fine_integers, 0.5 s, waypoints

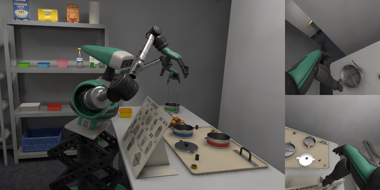R 494 -136 1169, 0 0 -100, 100 0 0, 96, tips 15 -12 123, 21 106 124, 4 106 125, -13 107 122, -28 104 102. L 445 682 1001, 0 2 -100, -82 -57 -1, 71, tips 15 12 123, 15 -104 124, 6 -44 74, -10 -40 66, -21 -39 60. Base. Camera 575 -1300 1312, -19 96 -21, 98 20 3
49448,-13607,116870,22221,22190,10,9600,1495,-1204,12306,2111,10564,12424,395,10632,12533,-1254,10668,12163,-2814,10436,10223,44499,68238,100121,-27699,14474,65,7141,1507,1244,12284,1505,-10437,12414,574,-4355,7411,-976,-4017,6587,-2125,-3919,5982,0,0,0

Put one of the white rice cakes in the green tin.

49456,-13626,116867,22223,22193,13,9600,1492,-1200,12307,2112,10562,12425,393,10631,12533,-1256,10666,12164,-2815,10434,10224,45884,59067,99596,-27948,13283,1158,4237,1524,-1045,12445,1505,-8986,12556,572,-4353,7399,-992,-4024,6564,-2079,-3915,6042,2,-1,0
